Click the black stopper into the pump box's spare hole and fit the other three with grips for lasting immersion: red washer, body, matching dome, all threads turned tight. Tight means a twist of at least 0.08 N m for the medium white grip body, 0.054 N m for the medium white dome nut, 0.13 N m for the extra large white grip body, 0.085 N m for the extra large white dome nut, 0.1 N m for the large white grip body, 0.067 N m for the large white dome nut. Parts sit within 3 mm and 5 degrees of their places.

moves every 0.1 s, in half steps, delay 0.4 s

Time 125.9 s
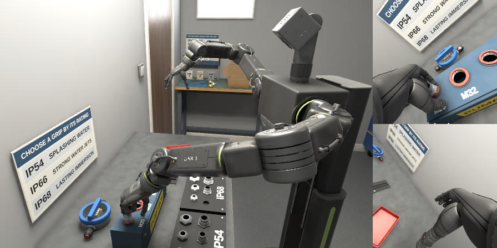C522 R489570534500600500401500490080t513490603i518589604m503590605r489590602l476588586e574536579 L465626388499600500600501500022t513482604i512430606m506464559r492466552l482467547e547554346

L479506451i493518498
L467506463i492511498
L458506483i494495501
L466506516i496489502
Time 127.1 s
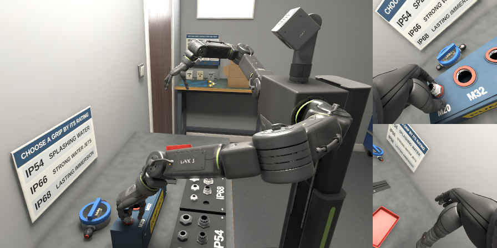C522 R489570534500600500401500490080t513490603i518589604m503590605r489590602l476588586e574536579 L462627386500600500600500500021t513483604i511434606m506464562r492466555l482467550e545555348

L512502455i498511498
L493502450i497506499
L474504456i497499500
L461504479i497493501
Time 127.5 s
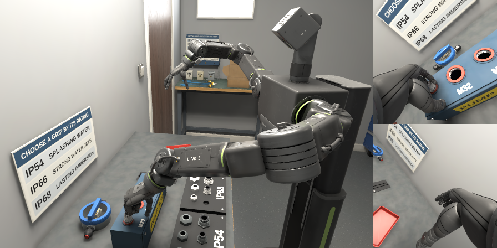C522 R489570534500600500401500490080t513490603i518589604m503590605r489590602l476588586e575536579 L467627388500600500600500499023t512483604i515431606m506464562r492466555l482467550e547554346

L461502507i499493501
L476496527i500495501
L494496534
L506496533
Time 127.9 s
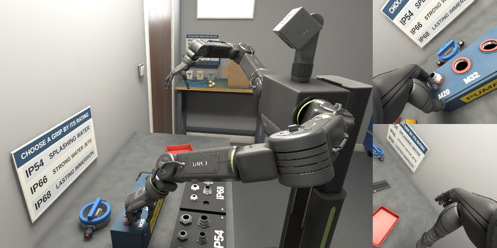C522 R490569534500600500401500490080t513490603i518589604m503590605r489590602l476588586e574536579 L468627381500600500600500500015t512483604i513446604m506464562r492466555l482467550e550554344

L516498530
L524498522i502505499e502492500
L533500514
L538500497i501508499
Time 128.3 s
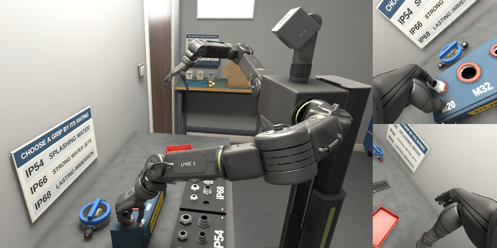C522 R489570534500600500401500490080t513490603i518589604m503590605r489590602l476588586e574536579 L462627383501600500600499501020t513483604i511436606m506464562r492466555l482467550e546555347

L536500483i500509499
L526500465
L510500455i499505499
L491502453e512516488
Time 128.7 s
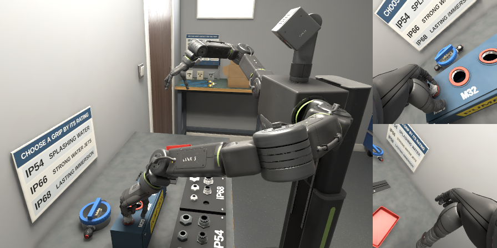C522 R489570534500600500401500490080t513490603i518589604m503590605r489590602l476588586e574536579 L464627388500600500600500500022t512483604i513433606m506464562r492466555l482467550e545554348

L472502460i498496501e500518498
L460502481i498492502e480516514
L461502507i498492502e472506524
L476498527i499496500
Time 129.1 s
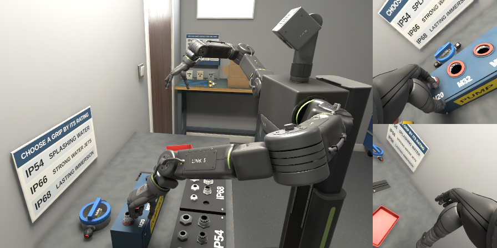C522 R490570534500600500401500490080t513490603i518589604m503590605r489590602l476588586e574536579 L469627384500600500600500500015t512483604i514447604m506464562r492466555l482467550e550555343

L494496536i500498500
L509496535
L516498532
L524500522i502504500
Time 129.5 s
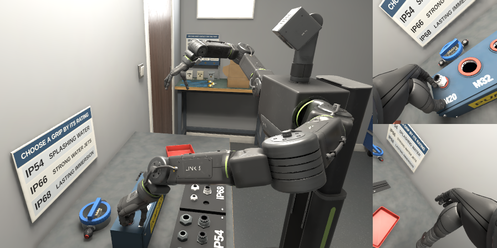C522 R489570533500600500401500490080t513490603i518589604m503590605r489590602l476588586e574536579 L462628381501600500600499500018t513483604i512440606m506464562r492466555l482467550e547556346

L533500516i502506499
L535500514i501507499
L527502515i501508499
L494502511
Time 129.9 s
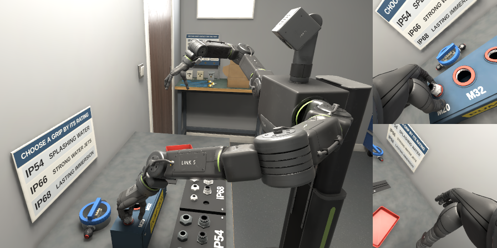C522 R489570534500600500401500490080t513490603i518589604m503590605r489590602l476588586e574536579 L463627387500600500600500500021t512483604i512434606m506464562r492466555l482467550e545556347

L460498505500498500500i499500500e467500531
L452494482500484500500e471498528
L462490460500470500500i499498500e483494517
L481490461500460502500
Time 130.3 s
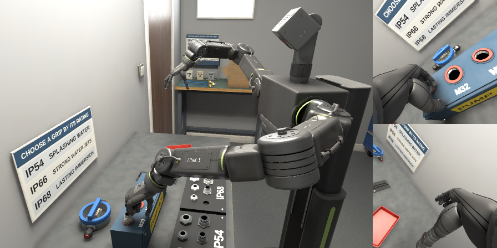C522 R490570534500600500401500490080t513490603i518589604m503590605r489590602l476588586e574536579 L467627390500600500600500500018t512483604i513440605m506464562r492466555l482467550e546556346

L494492477498460502500
L501496492498472502500
hold
hold
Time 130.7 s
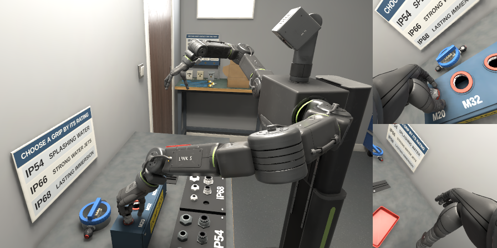C522 R489570534500600500401500490080t513490603i518589604m503590605r489590602l476588586e574536579 L460627387501600500600499508019t512483604i512440605m506464562r492466555l482467550e543556350

L502498500
hold
hold
hold
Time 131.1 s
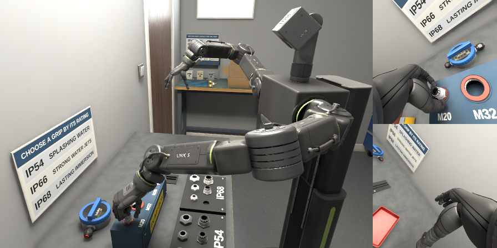C522 R490570534500600500401500490080t513490603i518589604m503590605r489590602l476588586e574536579 L459626385500600500596500526019t512483604i512439605m506464562r492466555l482467550e542556351

hold
L504500501
hold
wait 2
Lt500497500i500501500
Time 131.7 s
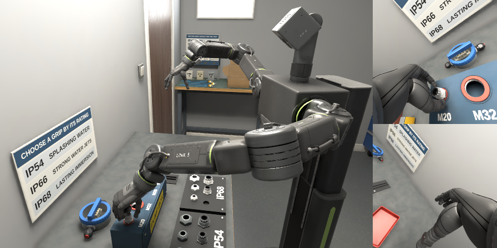C522 R489570534500600500401500490080t513490603i518589604m503590605r489590602l476588586e574536579 L459626385500600500596500527019t512483604i512439605m506464562r492466555l482467550e542556351

Lt500495500i500504500
Lt500495500
Lt500495500
Lt500496500i500504500
Lt500496500
Lt500496500i500504500
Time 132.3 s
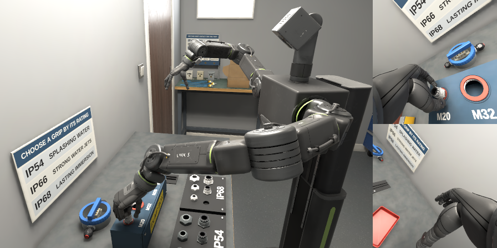C522 R489570534500600500401500490080t513490603i518589604m503590605r489590602l476588586e574536579 L459626385500600500596500527015t513480604i513441605m506464562r492466555l482467550e542556351

Lt500496500i500504500
Lt500501500i500502500
Lt501494498i501505499
Lt501487495i502512496m500500498r500500498l500500498
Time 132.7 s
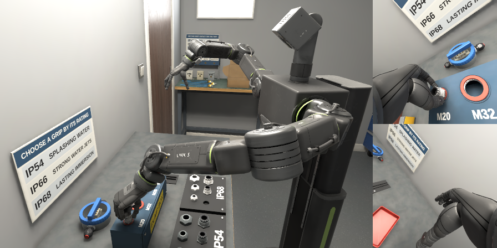C522 R489570534500600500401500490080t513490603i518589604m503590605r489590602l476588586e574536579 L459626385500600500596500527009t513476605i513444605m506464562r492466555l482467550e542556351

Lt502481493i503516494m500500497l501500498
L502498500500504500500r500500497
L502498500500524500500i503516494m500500497l501500498
L502498500500548500500m500500497r500500498
L502498500502566500500t501483494r500500498l500500498
L502498500502570500500m500500497r500500498l500500498
L500496500500550502500
Lm500500497r500500498l500499498
